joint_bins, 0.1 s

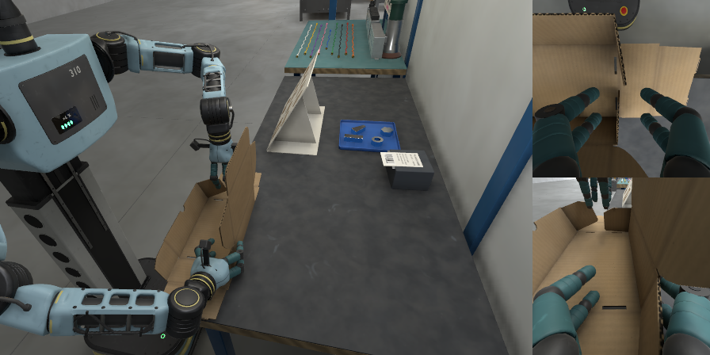R joints 34 39 -54 67 128 -64 -15, 480 -105 831, -1 93 -36, 100 2 4, 59, tips 19 -38 131, 19 38 131, -19 37 131, -19 -37 131. L joints 73 39 -90 109 74 -84 -18, 421 114 886, 0 0 -100, -3 100 0, 48, tips 19 31 131, 19 -34 131, -19 -34 131, -19 34 131. Torso joints 722. Base. Camera 719 -545 1435, -20 76 -62, 98 21 -6

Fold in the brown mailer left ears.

128 128 128 128 128 128 128 102 128 128 128 128 128 128 128 128 128 128 128 128 125 126 127 124 125 131 128 92 128 125 128 128 129 128 128 129 128 128 127 128 128 128 128 128
